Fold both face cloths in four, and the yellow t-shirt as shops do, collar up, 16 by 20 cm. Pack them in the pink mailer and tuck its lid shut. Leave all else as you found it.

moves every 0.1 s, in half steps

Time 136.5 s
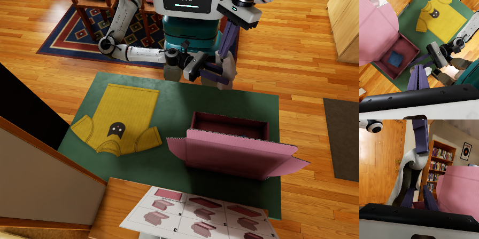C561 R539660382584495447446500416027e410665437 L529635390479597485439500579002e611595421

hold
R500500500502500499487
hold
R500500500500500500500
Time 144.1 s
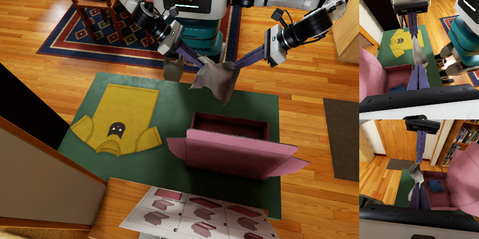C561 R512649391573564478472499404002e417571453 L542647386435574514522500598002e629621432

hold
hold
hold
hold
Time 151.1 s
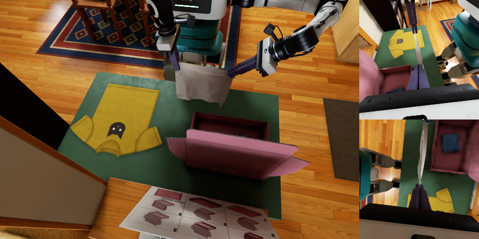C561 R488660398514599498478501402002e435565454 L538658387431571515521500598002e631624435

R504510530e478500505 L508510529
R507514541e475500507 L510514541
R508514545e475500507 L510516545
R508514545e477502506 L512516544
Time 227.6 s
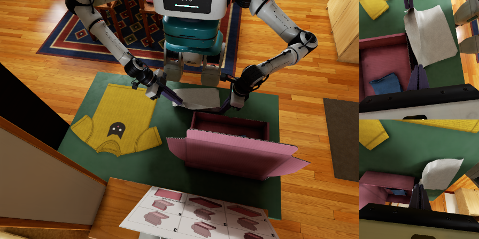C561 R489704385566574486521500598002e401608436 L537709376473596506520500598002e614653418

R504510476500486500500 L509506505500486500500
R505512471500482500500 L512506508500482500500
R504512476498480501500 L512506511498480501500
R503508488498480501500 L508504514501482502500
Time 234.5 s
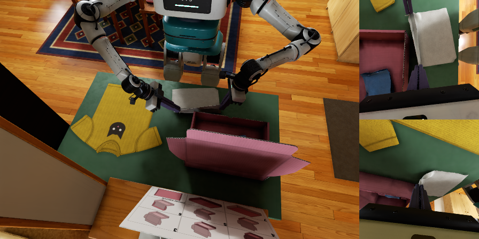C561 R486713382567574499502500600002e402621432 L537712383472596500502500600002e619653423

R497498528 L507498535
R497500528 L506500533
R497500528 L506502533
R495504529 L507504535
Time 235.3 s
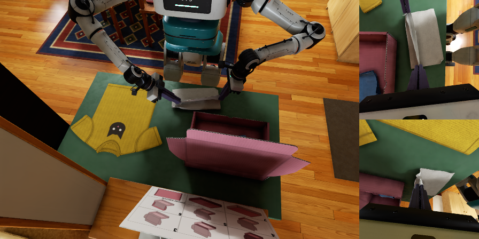C561 R487714394567574499502500600002e398617435 L537713397472596500502501600002e624651429

R495512529 L505516532
R496514527 L505518529
R496514527 L507520528
R496518527 L505522529
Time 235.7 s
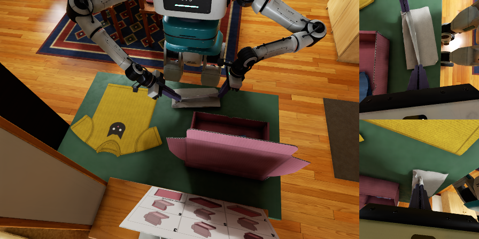C561 R487716400567574499502500600002e397617437 L538717403472596500502500600002e626651432

R497520525 L507524528
R497520522 L506524523
R496520521 L506522521
R494516515 L505518516
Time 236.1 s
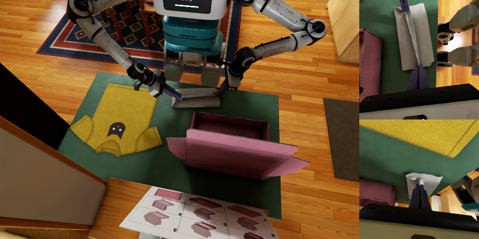C561 R487720405567574499502500600002e396619437 L538722408472596500502500600002e627651434

R495510509 L506512511
R497506505
L506504501
hold
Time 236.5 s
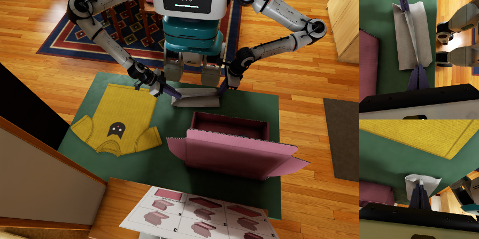C561 R487721406567574499502500600002e396619437 L538723409472596500502500600002e627652434

L506502501
hold
R497502500498500501510 L506502501500500497510
R496502501498500501505 L507502502500500497505
R495502504501500502513 L505502503502500499511
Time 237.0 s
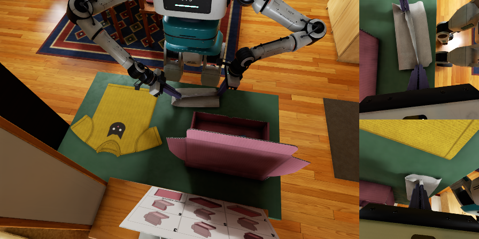C561 R487721407567574498502500600002e395620437 L538723409472596500503500600002e627652434

R496500508 L506500508
R500498510498500501517 L503498510500500500513
R502498512 L502498512499500498500
R500498513500500500510 L499498511500500497509
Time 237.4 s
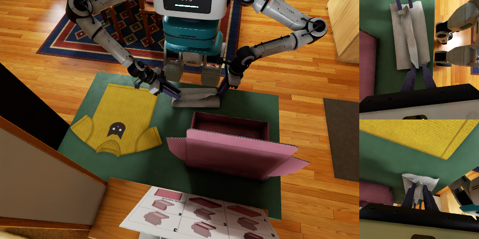C561 R486721408567575498502501600026e395618438 L539723411473596501502500600022e628651435

R500498513 L499498511
R500498513500500500509 L499498511501500502508
R502500512 L502500512
R500500510501500502503 L500500510500500500500
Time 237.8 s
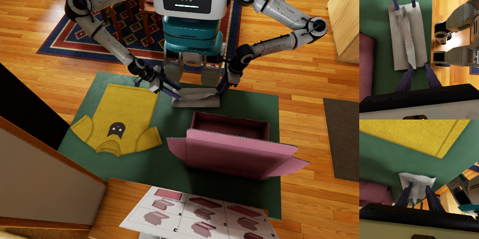C561 R486721411567575498502501600045e395617438 L539722414473596501502500600039e628651436

R501500507 L501500507
R501498504
L501500502
R500500500 L500500500500500500503
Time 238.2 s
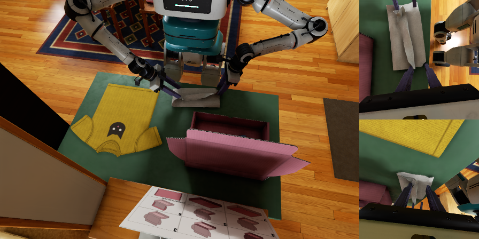C561 R486720412566575498502500600048e395616438 L539722415473596501502500600039e628651436

L500500500
hold
hold
hold
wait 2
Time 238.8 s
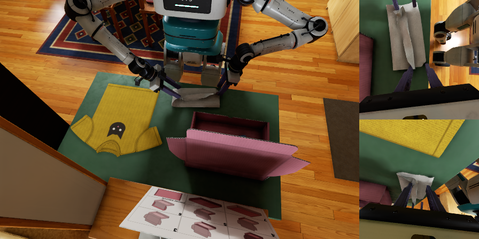C561 R486721412566575498502500600048e395616438 L539722415473596501502500600042e628651436

R500498503 L498496501
R501496504 L498492501
R502494509499502498500 L497490505
R504494515 L496490508
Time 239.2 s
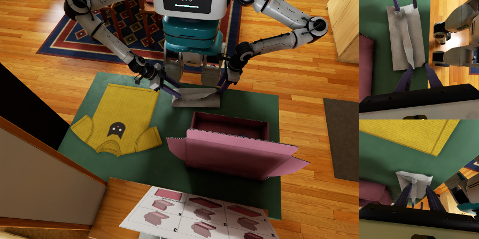C561 R487720414567575498503500600048e395616438 L538721416473596501502500600042e628650436

R502496516500500497500 L497492510
R502500516 L499496508500500503500
R501502517 L500502510
R500504516 L500506513
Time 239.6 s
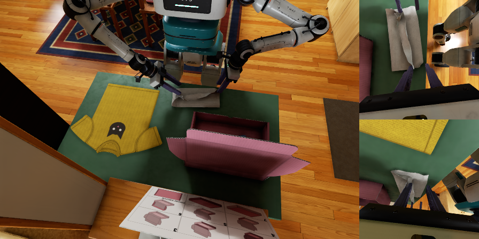C561 R487719417567574498503500600048e394616439 L538720417472596501502500600042e629649437

R500506516 L500506513
R500506516 L500506513
R501506514 L500508513
R500508513 L502510512
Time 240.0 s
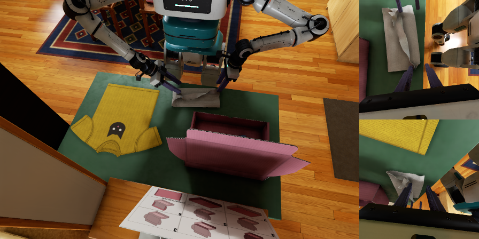C561 R487721421567574498503500600048e393616440 L538722420472596501502500600042e629650438

R500510513 L500508510
R500508510 L501508507
R501506507 L499506506
R499504506 L501504504
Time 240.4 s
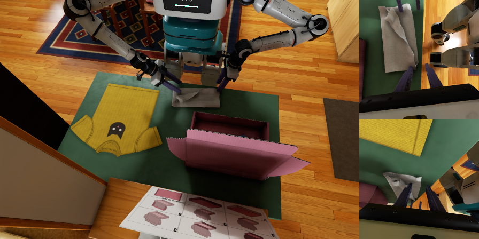C561 R487723423567574498503500600048e393617439 L538723422472596501502500600042e630650438

R500502503
hold
hold
hold
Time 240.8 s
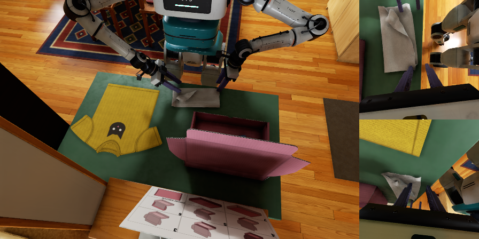C561 R487723423567574498503500600048e393617439 L538724422472596501502500600042e630650438

hold
hold
R499490498499498506497
R499476496500496510490 L500502500
R501462489501492517500e547426486 L500504500
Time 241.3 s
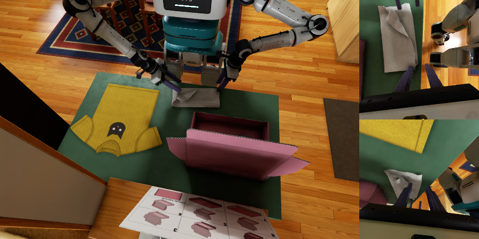C561 R487719422563577499501500600048e396612438 L538724422472596501502500600042e630650438

R499456486501490524483e564410487
R498462481500488526500e575414489 L500502500
R499474476498488527494e578430489 L500502500499500498500
R499484470498488527500e575448489
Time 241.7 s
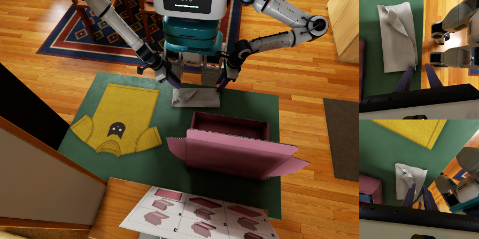C561 R487712418549587503493500600025e412594435 L538724422473596500502500600042e629651438

R501488466500486526494e573462488
R503490462499486524500
R503492459499486524493
R502494458499488524500
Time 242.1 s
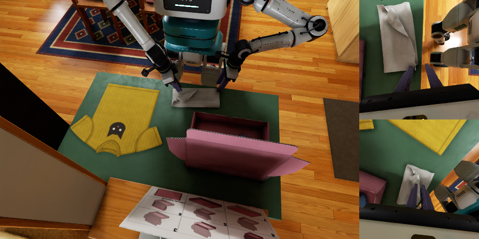C561 R487710409529596507481498598012e427588433 L538724422473596500502500600042e629651438

R504496456497488525497
R505502458497488525500e568506487
R505510458497488525500e558520482
R505524458496490524500e552534479
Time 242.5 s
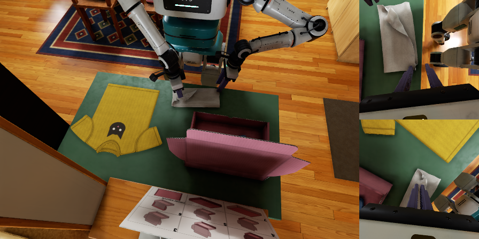C561 R488711399509599507473495596008e441589430 L538724422473596500502500600042e629651438

R506534462495492522500e547540478
R504530473497494515500e534536481
R504520482497496510503e520524489
R501510492498498504503 L500502500
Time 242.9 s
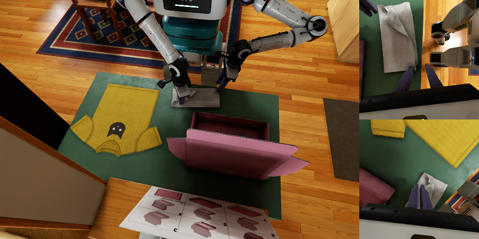C561 R489717394498600506470494595008e449597426 L538725422473596500502500600042e629651438

R500502497498498501503
R499498498498500501503
R500500500500500500496
hold
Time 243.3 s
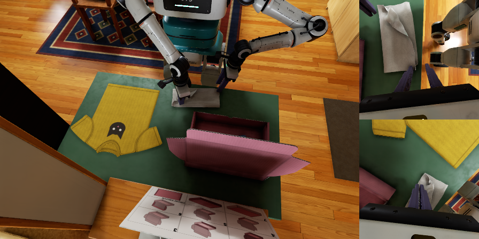C561 R489717394498600505470494595004e449597426 L538725422473596500502500600042e629651438

hold
hold
R494500502500504500500
R488504504497508500500e486500498
R485512507497514500500e476506496
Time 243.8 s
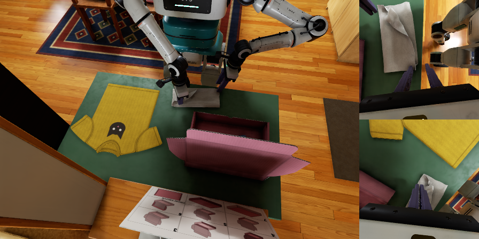C561 R487717395499600504474495596004e448597426 L538725422473596500502500600042e629651438

R485520510499518498500e477512493
R486528508500514500500e481518492
R491530507500510500500e483524491
R495526504e485524491
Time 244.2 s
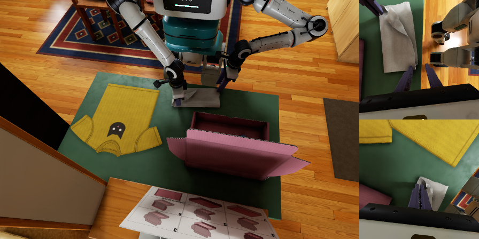C561 R485723396499600504483496598004e443601424 L538725422473596500502500600042e629651438

R497520502e492518493
R498512501e498510497
R500504500e499504498
R500500500500500500497
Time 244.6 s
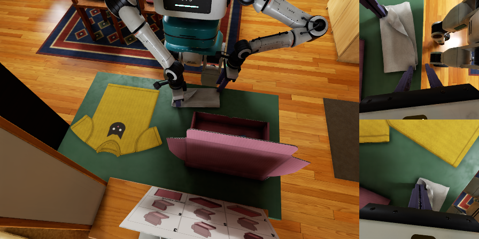C561 R485725397499600504483496598004e442604423 L538725422473596500502500600042e629651438

hold
hold
R500500500500500500506
hold
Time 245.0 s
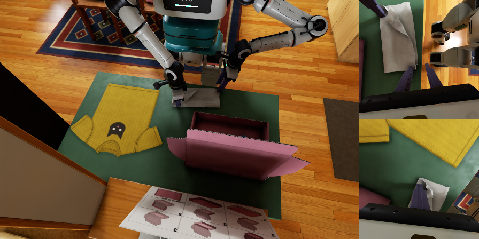C561 R485725397499600504483496598000e442604423 L538725422473596500502500600042e629651438

hold
hold
R501502502
R501506502
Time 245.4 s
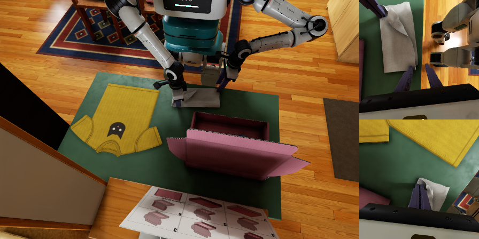C561 R485726397499600504483496598002e442604423 L538725422473596500502500600042e629651438

R500506500
R499504498
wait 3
R500504500500500500510
hold
hold
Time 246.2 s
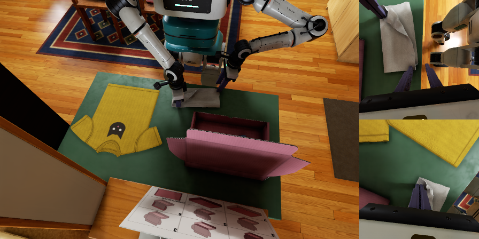C561 R485726397499600504483496598002e442604423 L538725422473596500502500600042e629651438

R500506500
hold
hold
R500506503500500500509
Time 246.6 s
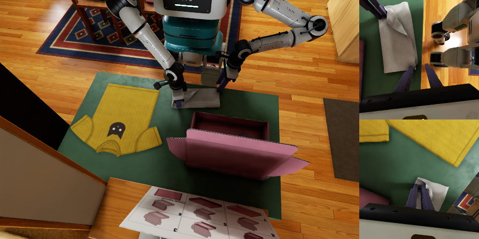C561 R485726397499600504483496599020e442604423 L538725422473596500502500600042e629651438

R498506507
R497506510500500500509
R497504512
R497504512500500500509
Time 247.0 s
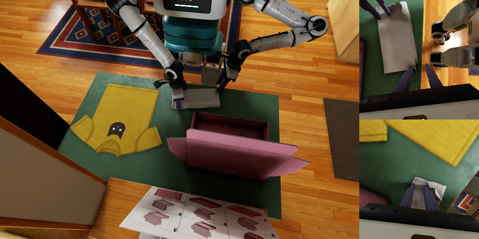C561 R484726398499600504483496599038e443603423 L538725422473596500502500600042e629651438

R497506512
R497506510503500500509
R498504514503500500500
R497504512500500500508
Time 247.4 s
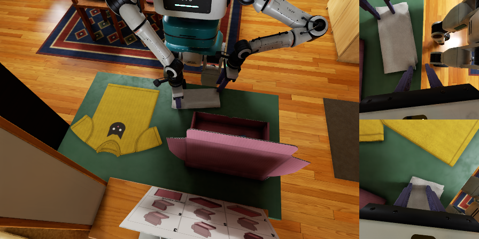C561 R484726401499600504484496599055e443602424 L538725422473596500502500600042e629651438

R496504514
R497504512503500500509
R497504512
R499504511502500499509
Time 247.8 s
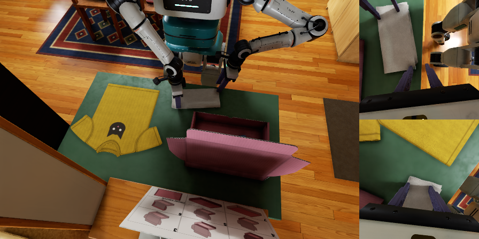C561 R484726403499600504484496599073e443600424 L538725422473596500502500600042e629651438

R498504514
R499504511501500502508
R497504512
R497504512503500500509
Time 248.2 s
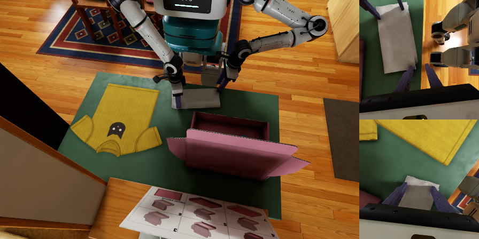C561 R483726405499600503484497599090e444599425 L538725422473596500502500600042e629651438

R497504512
R497504510502500499509
R496504514
R497504512
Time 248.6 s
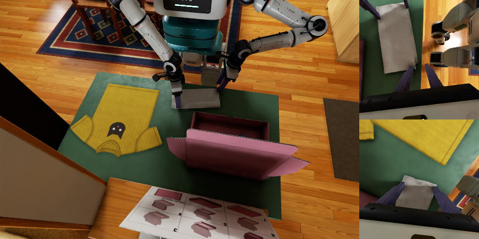C561 R483726407500600503484497599100e443598425 L538725422473596500502500600042e629651438

R497504512
R499504511
hold
hold
hold
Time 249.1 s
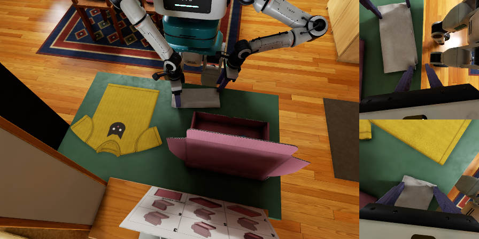C561 R483726408500600503484497599100e444597426 L538725422473596500502500600042e629651438

R498490504501498502500 L500490497502498499500
R497474502501498502497 L502480496503496498500
R498454497501496502496 L502484499502496499500
R495444497498492501500
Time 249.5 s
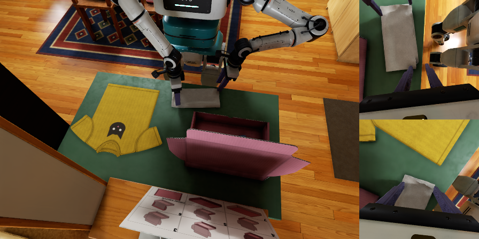C561 R482720408499600503482497598100e442594428 L538722422474597501500499600042e629650437

R496462498
hold
hold
R500500500
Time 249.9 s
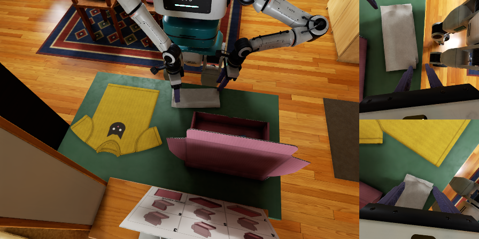C561 R482715408499600502479498598096e440590429 L538722422474597501500499600042e629650438

hold
hold
R500500500500500500503
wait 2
R492490499500496500495 L499498496500496500500
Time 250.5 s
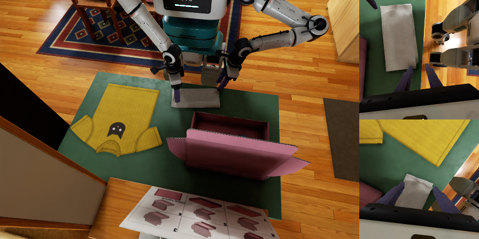C561 R481715408499600502479497598099e440590429 L538722422474597501500499600042e629650438

R482478496500492500490 L500496490500490497500
R467462493500486503500 L500492484501482494500
R454450493498480504488 L501490479502474493503
R449444494497478502500e431480529 L501488479503472495500
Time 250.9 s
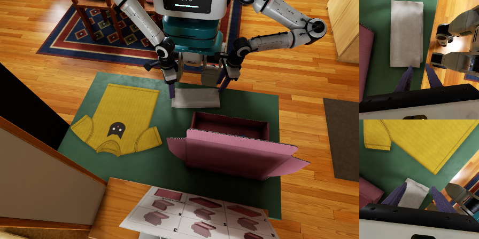C561 R473706407497600501467498594084e433585433 L539720418477597498484498599042e627652435

R451446493497478502495e416498526 L499488480502472496500
R450450491498478504500e415510524 L499490480501472494500e485504481
R449452490498478504495e429506526 L499492480502474493500
R449454490498478504500e445496531 L501492482502474493500
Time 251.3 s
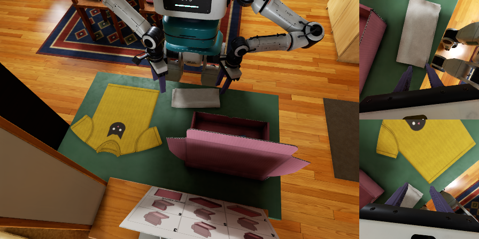C561 R462695405495600498452500588074e415585439 L538718413482598495464498593045e625653431

R451456490498478504496e456492532 L500494484502472493500
R454462490498478504500e451506529 L500496487502472493500
R453466489498480504496e447514527 L498496488503474495503
R450470489497480502500e457508529 L497498490502474496500
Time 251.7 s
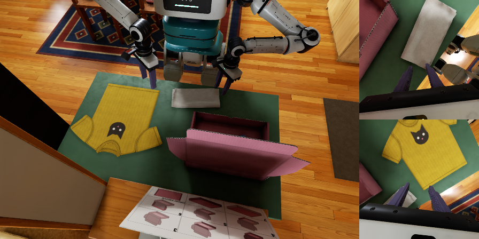C561 R452686403493600495438500579066e404586446 L538717411487599494445498584045e621656428

R452472487497480502497 L498500491503472498500
R453472489497480502500 L499502493504472499500
R452472487497482502497 L498500491504472499500
R452472487497482502500e464514529 L497500492503472498500
